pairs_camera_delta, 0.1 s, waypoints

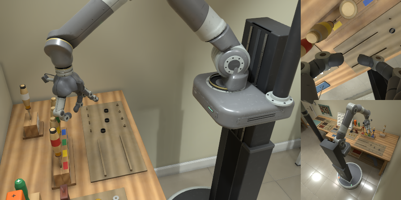R -297 53 1084, 1 84 54, 39 -50 77, 25, tips 0 -25 158, 30 123 159, 0 23 160, -30 117 163. Base. Camera 1721, 1 -84 -54

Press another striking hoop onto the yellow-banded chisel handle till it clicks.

position x=+9 y=-1 z=+28 rotation rx=+0.0 ry=+1.2 rz=+0.7 grip=+1 thumb thumb_x=+0 thumb_y=-1 thumb_z=+1 index index_x=+0 index_y=+3 index_z=-2 middle middle_x=+0 middle_y=+0 middle_z=+1 ring ring_x=+0 ring_y=+7 ring_z=-6 | base forward=+0 left=+0 turn_left=+0.0
